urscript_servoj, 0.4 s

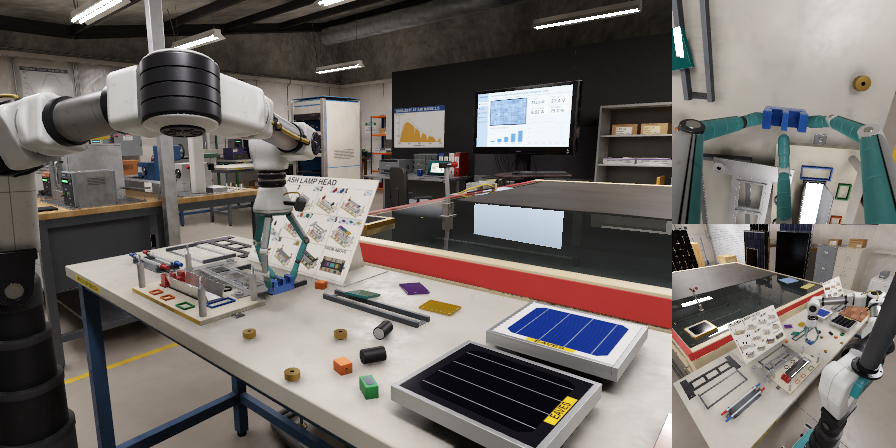R joints 113 66 -120 105 -84 78 53, 469 -310 78, 0 0 -100, -96 28 0, 39, tips 0 -35 199, 26 22 199, -8 4 193. Torso joints 380. Base. Camera -7 -1174 374, 59 79 -18, 80 -60 -2
servoj([1.9723, 1.1443, -2.0908, 1.8326, -1.4711, 1.3610, 0.9186])
rq_move(198)
set_thumb([0.000, -0.035, 0.199])
set_index([0.026, 0.022, 0.199])
set_middle([-0.008, 0.004, 0.193])
set_torso([0.380])
set_base([0.000, 0.000, 0.0000])

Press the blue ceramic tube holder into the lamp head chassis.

servoj([2.0836, 1.2363, -2.0549, 2.1245, -1.4514, 1.4757, 1.1231])
rq_move(219)
set_thumb([0.000, -0.018, 0.195])
set_index([0.011, -0.003, 0.192])
set_middle([-0.008, 0.005, 0.194])
set_base([0.000, 0.000, 0.0002])
